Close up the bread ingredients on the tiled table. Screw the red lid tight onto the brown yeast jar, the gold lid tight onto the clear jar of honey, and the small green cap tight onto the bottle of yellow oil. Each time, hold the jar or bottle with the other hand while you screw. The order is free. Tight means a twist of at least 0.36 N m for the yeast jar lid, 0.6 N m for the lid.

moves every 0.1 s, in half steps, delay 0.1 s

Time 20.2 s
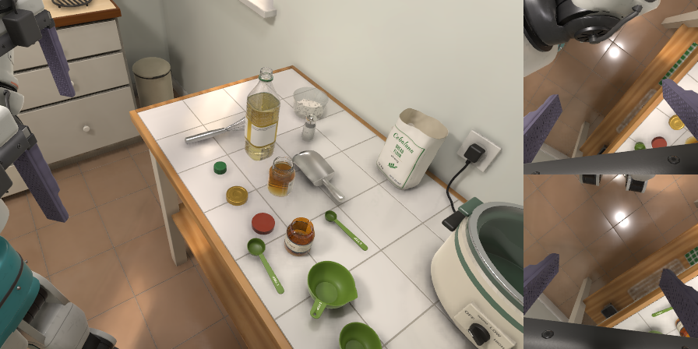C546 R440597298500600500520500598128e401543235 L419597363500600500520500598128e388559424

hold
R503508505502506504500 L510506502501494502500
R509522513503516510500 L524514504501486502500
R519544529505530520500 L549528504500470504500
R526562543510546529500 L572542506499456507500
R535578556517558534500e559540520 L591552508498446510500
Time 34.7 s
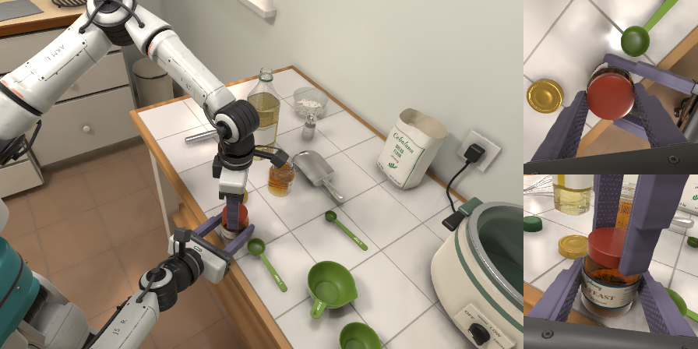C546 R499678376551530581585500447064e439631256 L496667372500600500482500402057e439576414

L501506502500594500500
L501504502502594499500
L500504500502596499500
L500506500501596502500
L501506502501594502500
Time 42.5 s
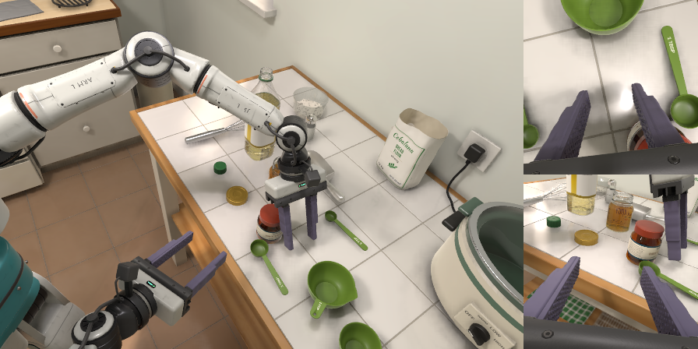C546 R483666351551530581585500447077e440617227 L536679363518592466412500452059e454590402

hold
hold
hold
hold
L500484500
L501464497
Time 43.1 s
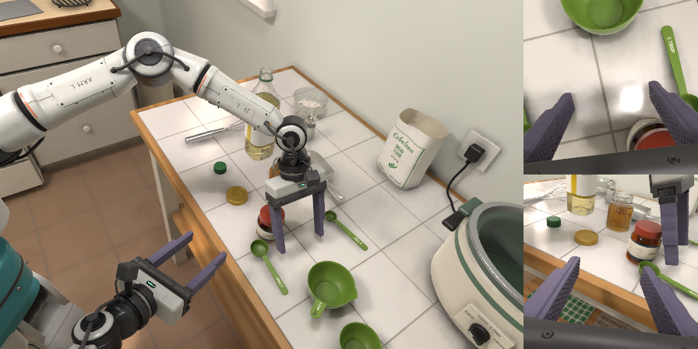C546 R483666351551530581585499447077e440617227 L535678363518592466412500452095e454590402

L503434496500498500500
L500416496500492500500
L489426501500466500500
L474450506501438502500
L464472509500422500500
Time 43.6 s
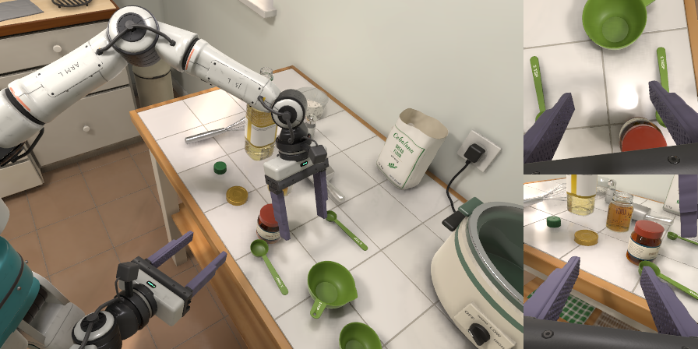C546 R483666351551530581585499447077e439617227 L534661363524592470422500437095e450580403

L461490511500418500500
L462498514498422501500e465432466
L464498513498428501500e476460483
L464498513501430502500e485482496
L463498512501428502500e491492500
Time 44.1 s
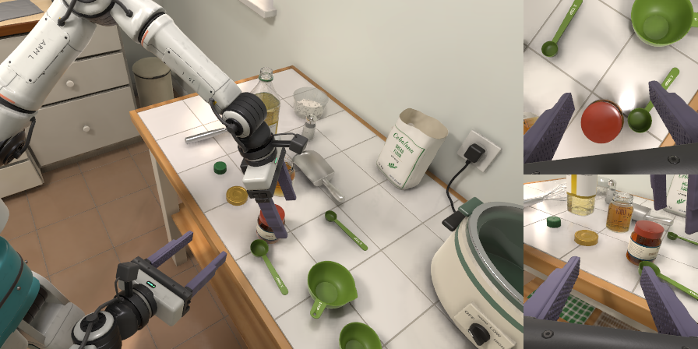C546 R483666351551530581585499447077e439617227 L524658366539592493483500402095e438561398

L463498512500428500500e497496499
L463498512500430500500e503500496
L463498512500434500500e507504496
L470500508500448500500e507506496
L480500505498466501500e507504496
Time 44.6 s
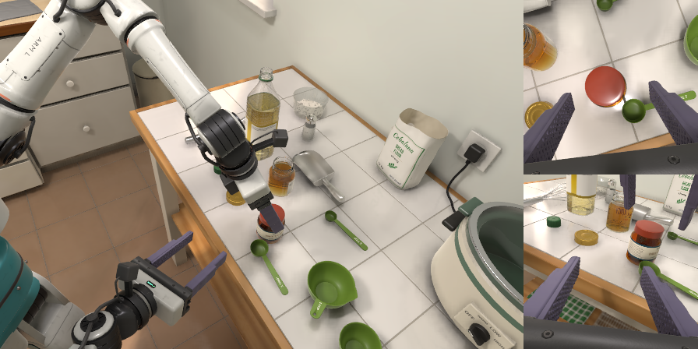C546 R483666351551530581585499447077e439617227 L514658369535592518544500410095e438560398

L490502503499484503500e504504500
hold
L500500500500500500500
hold
L500500500
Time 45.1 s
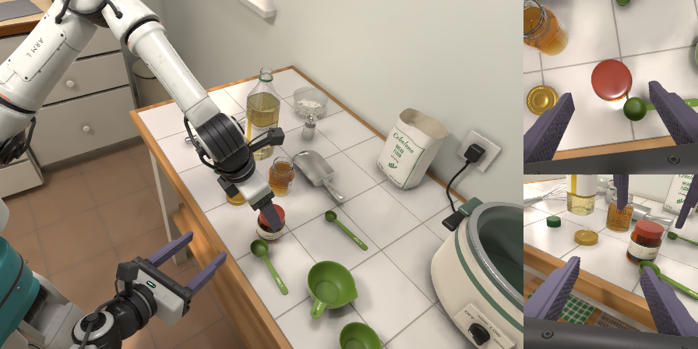C546 R483666351551530581585500447077e439617227 L512658369533592521554500416095e439560397

L501504502
L505516502e511516508
L510530506e520532517
L516548510e527548522
L521560512e532560524
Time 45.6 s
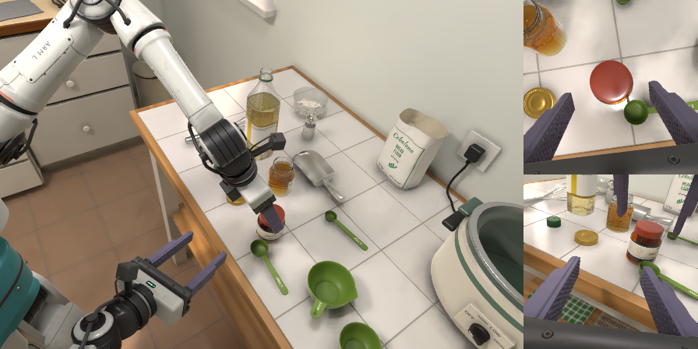C546 R483666351551530581585499447077e440617227 L514662370533592521554500416095e441564399

L522560513e530562525
L521552512e523556520
L516542510e516540510
L511532508500500500460e512522501
L506516504500500500460
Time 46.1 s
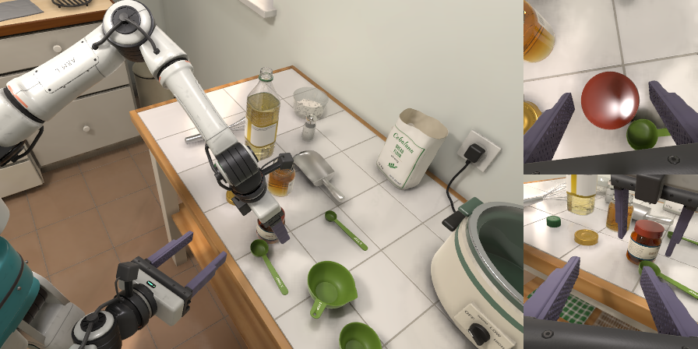C546 R483666351551530581585500447077e440617227 L519676373532592521554500416095e448578404

L503506501500502500460
L500502500
L498502501500500500460
L500500500500498500460
L500500500500500500490
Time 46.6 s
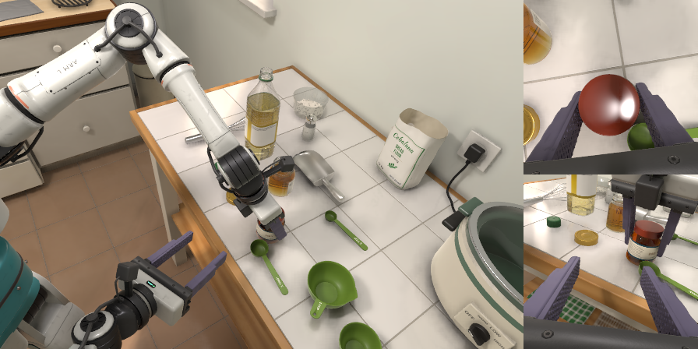C546 R483666351551530581585499447077e440617227 L520678374533592521553500415063e449579404

L500500500500500500490
L500500500500500500490
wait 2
L500486500
L502470499500504500500
L510460493499522498500
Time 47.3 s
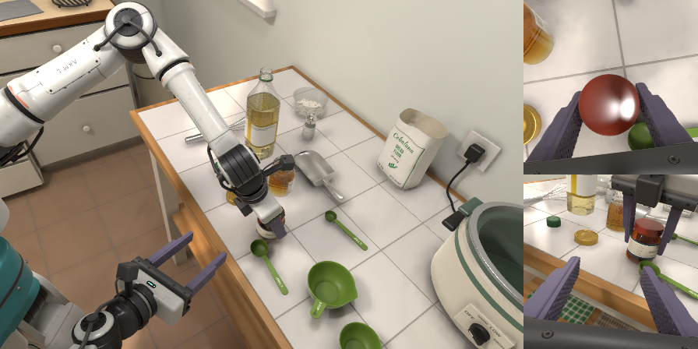C546 R483666351551530581585500447077e439617227 L520676374533592521553500415063e448579404

L519462488499540498500
R500500500 L526476485500554500500
L530492483500564500500
L531500482500568500500
L530500483501568497500e497534526
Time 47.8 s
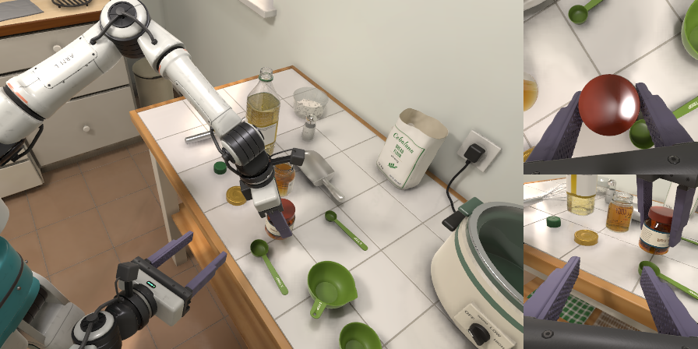C546 R483666351551530581585500447077e439617227 L526670370538592504510500401063e445579410

L527498482499568498500e500528518
L525500483500568500500e506520504
L527498482500568500500e513518494
L524502481501568497500e518516487
L521514485501560497500e523518479
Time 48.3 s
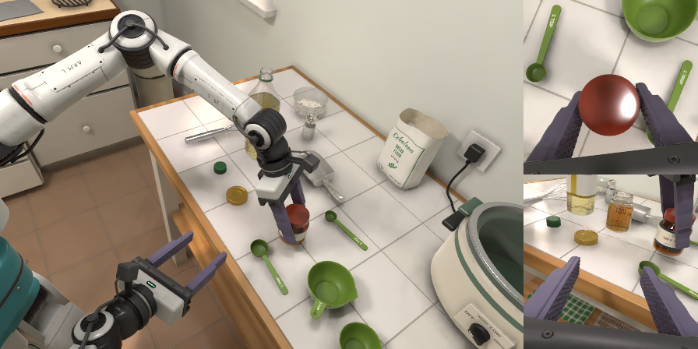C546 R483666351551530581585500447077e439617227 L533670365533592480449500414063e446586412

L516530487499548498500e527524478
L510536493500528500500e519520484
L504532498502510499500
L500518500
hold
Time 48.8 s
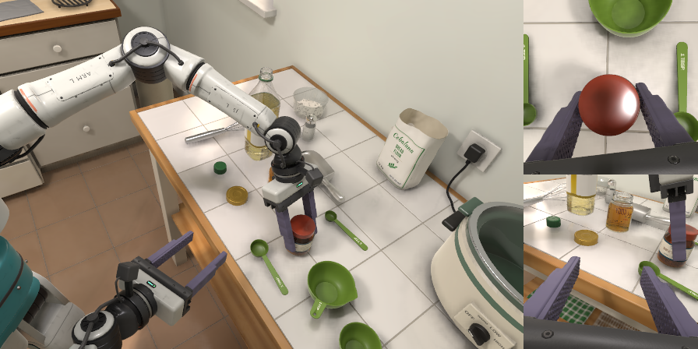C546 R483666351551530581585499447077e439617227 L536678363526592471426500432063e451591407

hold
L498500501500502500532
hold
hold
hold
hold
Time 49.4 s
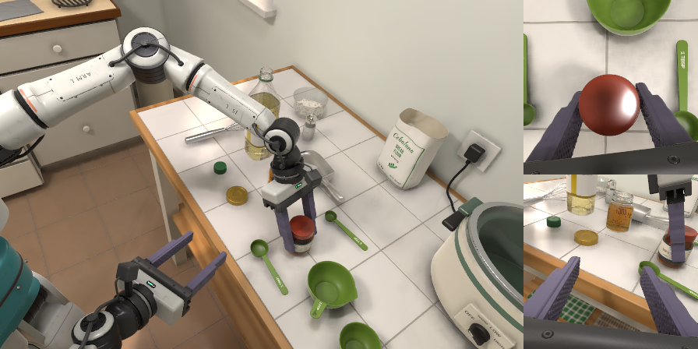C546 R483666351551530581585499447077e439617227 L536678363526592471426500433071e451592408

hold
hold
hold
L496484504
L488464513500498500505
L479438530500490500500
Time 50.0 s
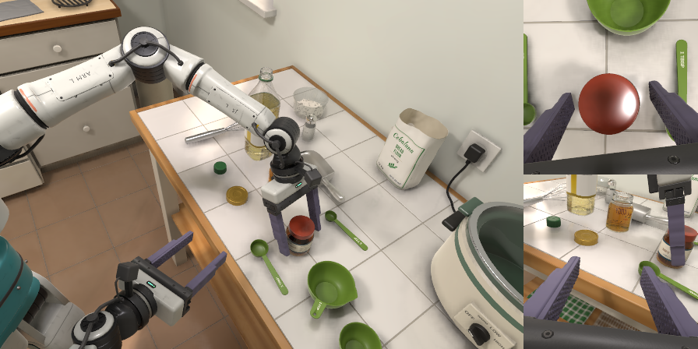C546 R483666351551530581585500447077e439617227 L536677363526592471426500433095e451591408

L473424549500478500500
L468434574500452500500
L466454597499426503500
L466470606499414503500e437466536
L467480608501412502500
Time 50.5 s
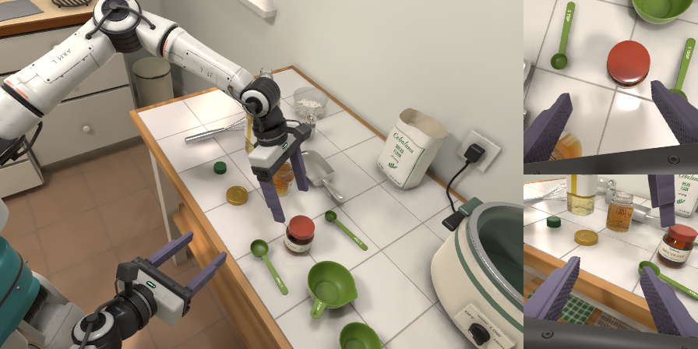C546 R483666351551530581585499447077e439617227 L529662377534592479446501416100e437580419

L468486601501416502500
L471486590501424502500
L477490570501442502500
L483494547503462501500
L492498524503480501500
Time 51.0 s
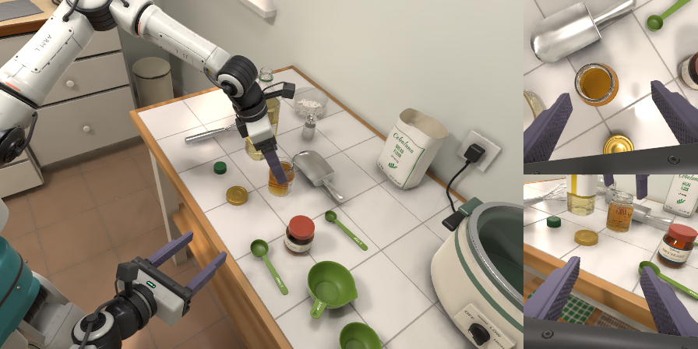C546 R483666351551530581585500447077e439617227 L520656404538592508523499403100e426573422

L499498507
L501500502
hold
L500502500
L505512502
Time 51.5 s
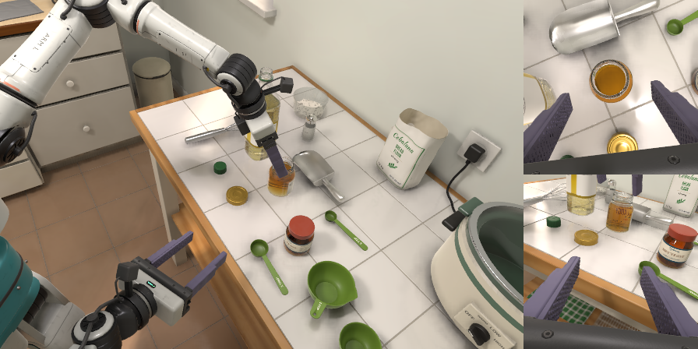C546 R483666351551530581585499447077e439617227 L519656408537592512531500405100e426572422

L511528504
L518546504
L521560507500502500500
L522560509
L521554507
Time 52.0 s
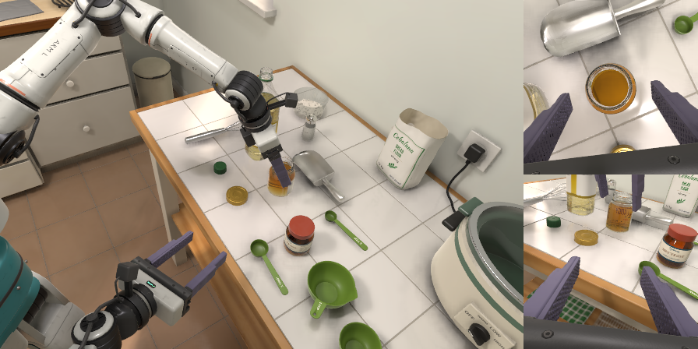C546 R483666351551530581585499447077e439617227 L523667409536592512531500405100e431575420

L518542504
L513532504499500498460
L508518503499500498460
L503508501500500500460
L502500499500500500460
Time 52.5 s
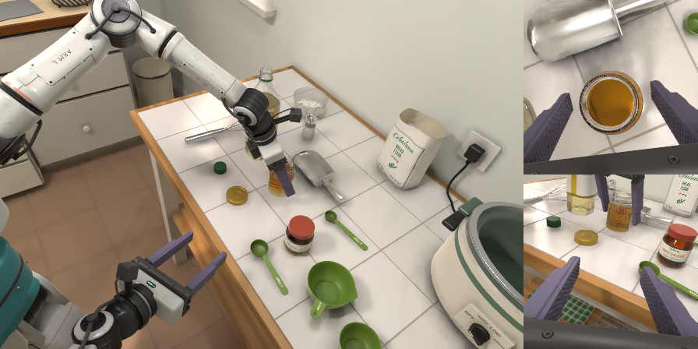C546 R483666351551530581585499447077e439617227 L527676410537592512530500405088e437580418

L500500500500500500460
L500500500500500500490
L500500500500500500490
L500500500500500500490
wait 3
L499482498
L494466492
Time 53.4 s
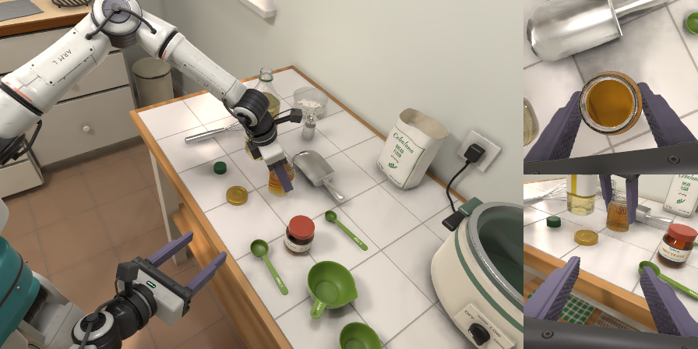C546 R483666351551530581585499447077e439617227 L527676410536592512530500405067e437580418

L478456469
L453460445e469466504
L437472427
L428490415
L424498411
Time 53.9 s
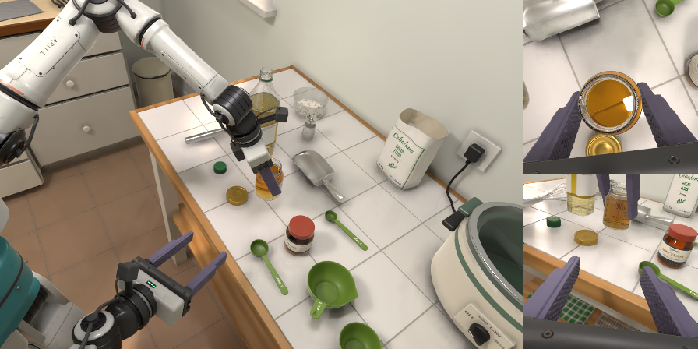C546 R483666351551530581585499447077e439617227 L516668397537592512531500405067e431572418

L425500412
L435512423e501494493
L448526436e513510498
L468536462498500501500
L487532484e516518501
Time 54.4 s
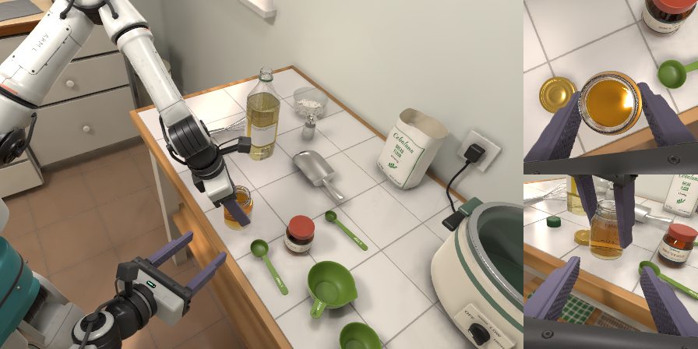C546 R483666351551530581585500447077e439617227 L499672377537592512531500405067e431567414

L496520496
hold
hold
hold
L500500500500500500532
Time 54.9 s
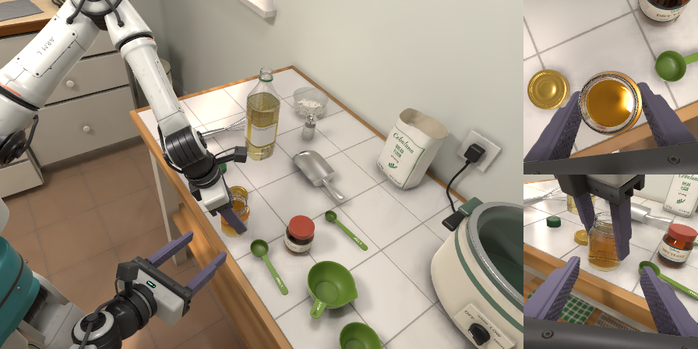C546 R483666351551530581585499447077e439617227 L498676376537592512530500405067e433569414

hold
hold
hold
hold
hold
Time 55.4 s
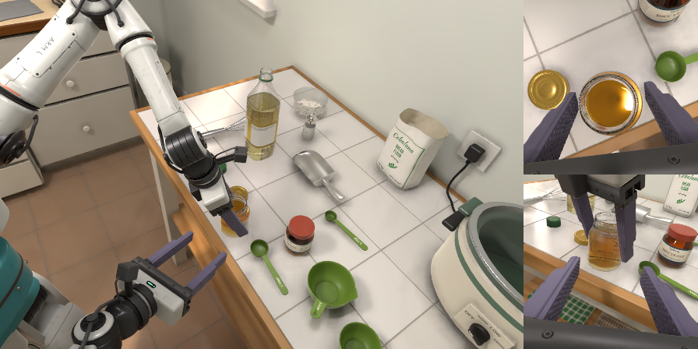C546 R483666351551530581585499447077e439617227 L498676376537592512530500405095e433569414

hold
hold
R507506514500500500520 L495486498
R517512534 L487470497
R526518556501498502500 L478446496
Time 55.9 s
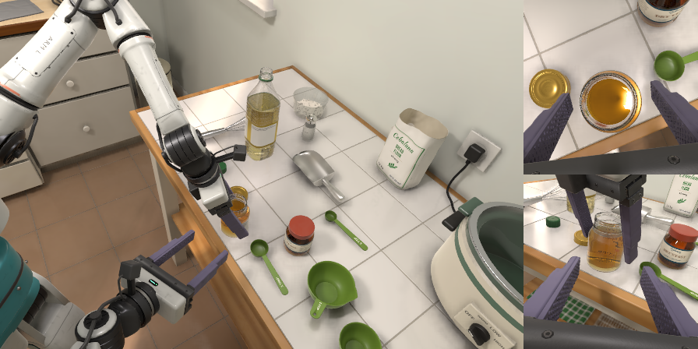C546 R484667352551530581585499447077e440618229 L498675376537592512530500405099e432569414

R533522571 L472428498499494503500
R536524572 L475426521495474512500
R536524567 L484438548488452521483
R535524561 L498466568483438529500
R533520553500500500460 L512492577479432529500
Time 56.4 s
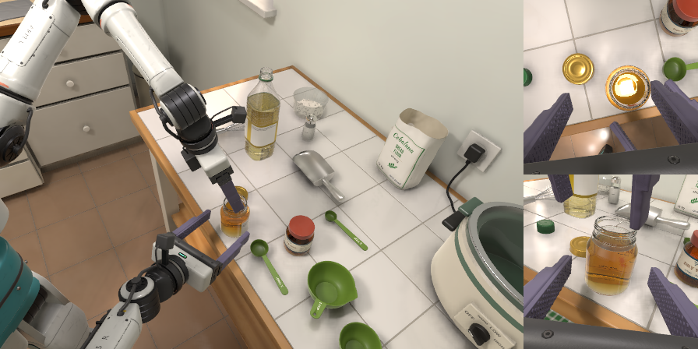C546 R493673371550530582585500448097e441625247 L492657383524596514553499415099e422564418

R528516542500500500460 L517506574477436525500
R521512532500500500460 L516506564480444519500
R512506519 L512504546486458512500
L510502529490472507500
R500500500499500498460 L505500515495486503500
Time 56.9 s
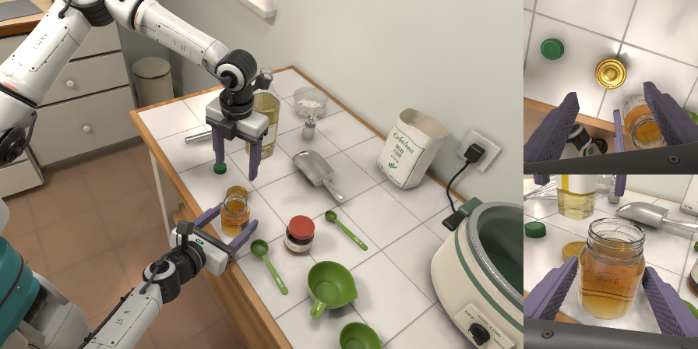C546 R499676380550530582585501448072e439630259 L496657399501600501588500452082e426570421

R499500498500500500490
R499500498500500500490
R500500500500500500490
hold
hold
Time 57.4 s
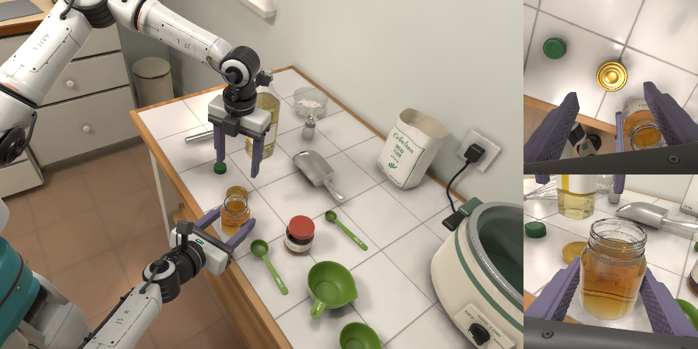C546 R499676380550530582585501448069e439630259 L496657400500600500589500455082e426571421

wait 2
L500518500
L501538497
L501564497
L501580497
L499582498e523530502
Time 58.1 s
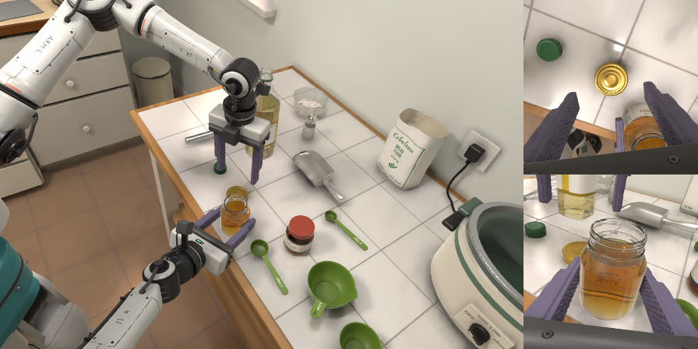C546 R499676380550530582585501448069e439630259 L496665400500600500589500455082e428574421

L500572500500500500500e521528503
L500554500e518522500
L502538499500500500460
L499522498500500500460
L502508499499500498460
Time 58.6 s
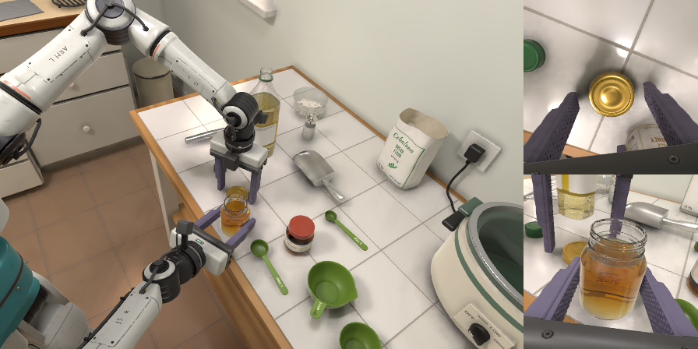C546 R499676380550530582585501448069e439630259 L496683400499600500589501455082e434580421

hold
hold
L498500501500500500460
L498500501500500500490
L500500500500500500490
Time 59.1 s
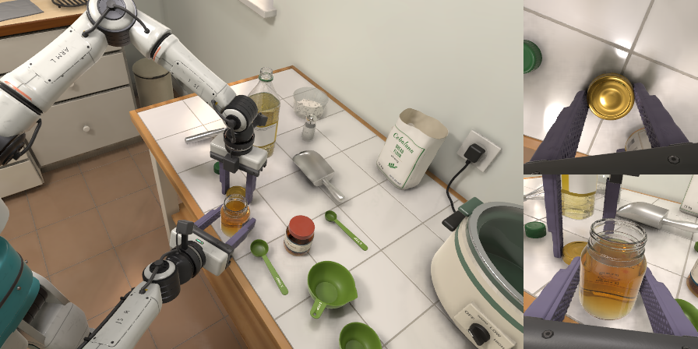C546 R499676380550530582585500448069e439630259 L497684400500600500589500455058e434580421

L500500500500500500490
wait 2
L500482500
L501460497
L500430496500494500500
L499410489501484502500
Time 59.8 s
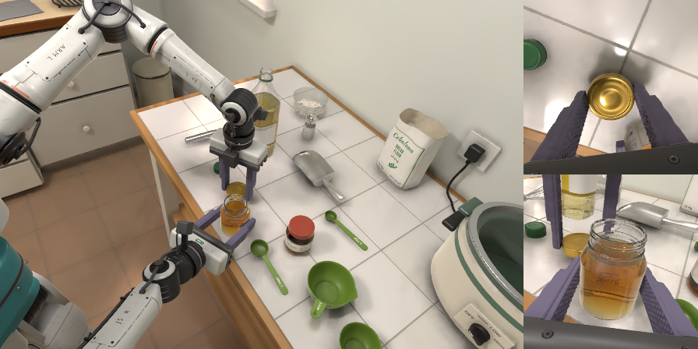C546 R499676380550530582585501448069e439630259 L496678399500600500590499456058e432579421

L500402469501460502500
L501408448501436502500
L501422435501420502500e502446454
L500440433500416500500e505468466
L499460436498420501500e510488479
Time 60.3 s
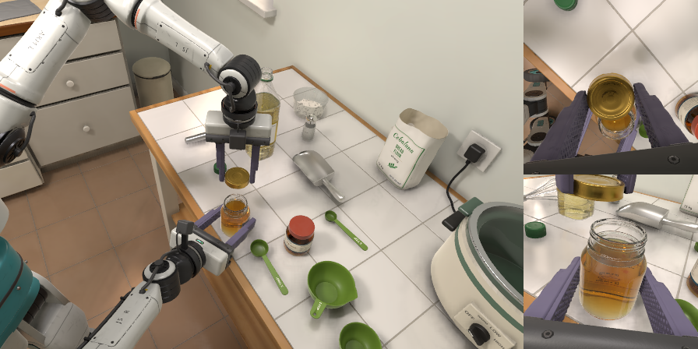C546 R499676380550530582585501448069e439630260 L497654387500600501600500507058e429565414

L501478444498426501500e513490478
L502496459498446501500e513490478
L502506472500466500500e510498488
L498508487500484500500
hold
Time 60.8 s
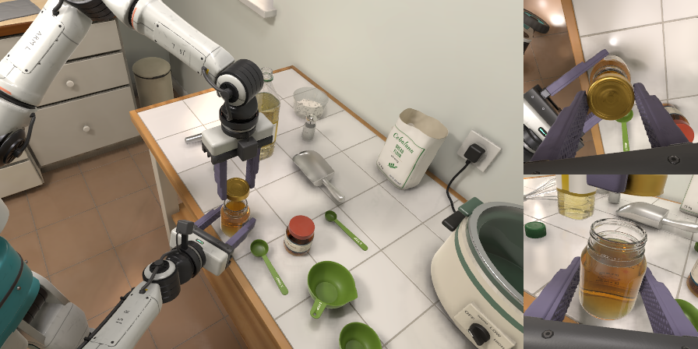C546 R499676380550530582585501448069e439630259 L496651376500600501583500555058e432562408

hold
hold
L501512502
L501524502497500499500
L501532502
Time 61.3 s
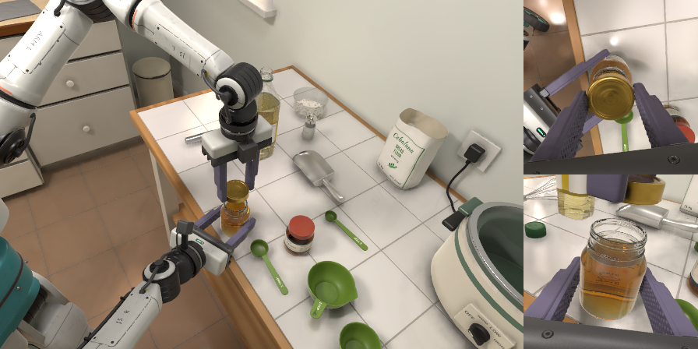C546 R499676380550530582585501448069e439630259 L496653376500600500583500555058e432563408

L500532500
L500528500
L500520500
L500514500
L500510500
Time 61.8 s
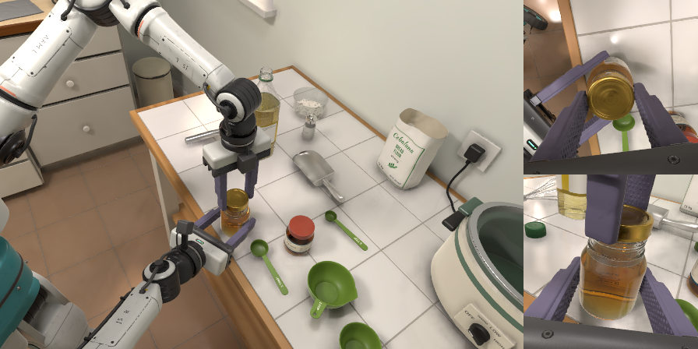C546 R499676380550530582585501448069e439630259 L497660376500600499583500555058e434565409

L500506500
hold
hold
hold
L500502500500508500500
L500506500500522500500
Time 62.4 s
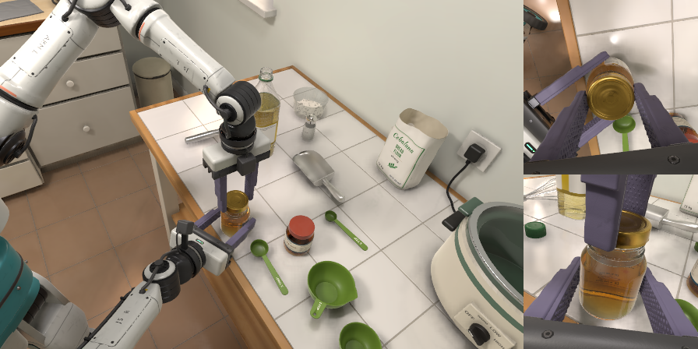C546 R499676380550530582585500448069e439630259 L496661376500600499583500555058e435565409

L500510500500546500500
L500508500500572500500
L500508500500588500500
L500508500500594500500
L500506500500596500500
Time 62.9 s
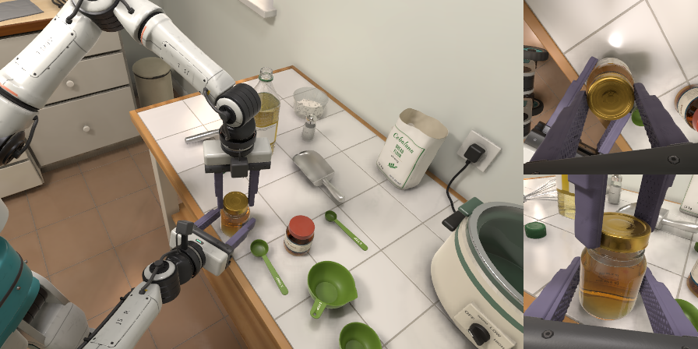C546 R499676380550529582585501448069e439631259 L496662376500600500600500508058e435569411

L500506500500596500500
L500504500500596500500
L500504500500596500500
L500504500500594500500
L500506500500594500500
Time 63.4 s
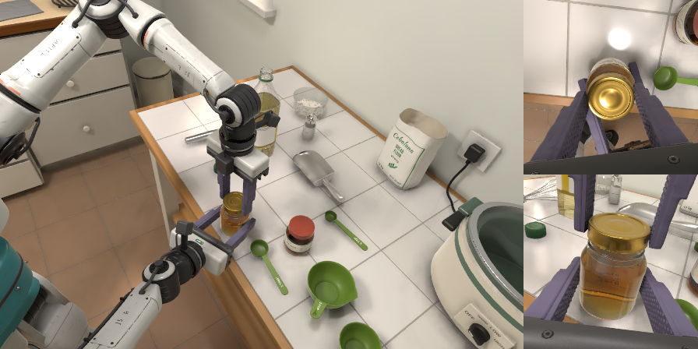C546 R499676380550529582585501448069e439631259 L496662376500600500568500427058e436573415

L500506500500596500500
L500506500500596500500
L501506502500596500500
L499504503499594498500
L499504503499594498500
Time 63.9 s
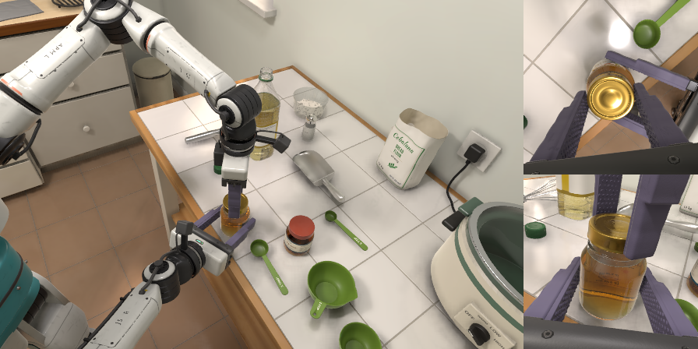C546 R499676380550529582585501448069e439631259 L496662376500600500486500401058e436577417

L500506500500596500500
L500504500502596499500
L500504500500596500500
L501504502499594498500
L501504502499594498500
